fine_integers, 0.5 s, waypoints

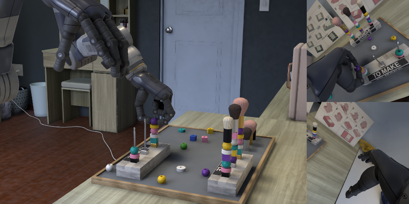R 460 -244 1098, 0 0 -100, 100 0 0, 96, tips 15 -12 123, 21 106 124, 4 106 125, -13 107 122, -28 104 102. L 419 138 896, 0 0 -100, -100 -3 0, 6, tips 18 -32 106, 18 -61 108, 7 -44 66, -10 -42 59, -22 -41 54. Base. Camera 822 -856 1198, -37 90 -22, 92 38 1
45985,-24447,109782,-22214,-22211,45,9600,1495,-1204,12306,2111,10564,12424,395,10632,12533,-1254,10667,12163,-2815,10435,10223,41918,13823,89555,-22507,21874,-56,587,1817,-3162,10635,1803,-6061,10759,658,-4436,6618,-1040,-4173,5912,-2169,-4069,5370,0,0,0

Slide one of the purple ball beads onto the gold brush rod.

45990,-24442,109783,-22211,-22208,40,9600,1492,-1200,12307,2112,10562,12425,393,10631,12533,-1256,10666,12164,-2816,10434,10224,41953,13757,89856,-22510,21876,-70,1252,1815,-2592,10712,1789,-6534,10700,658,-4388,6652,-1061,-4200,5886,-2125,-4061,5396,-7,-3,-1
